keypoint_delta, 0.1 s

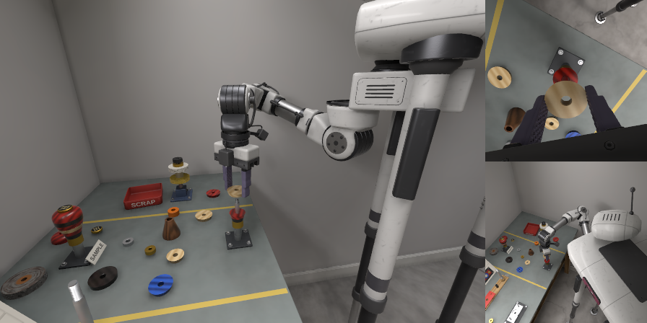R -20 256 511, -1 100 0, 76 1 -65, 49. Base. Camera 421, -1 33 94, 100 2 0

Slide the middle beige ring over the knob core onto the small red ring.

R500507501507500494492500506 B500500500
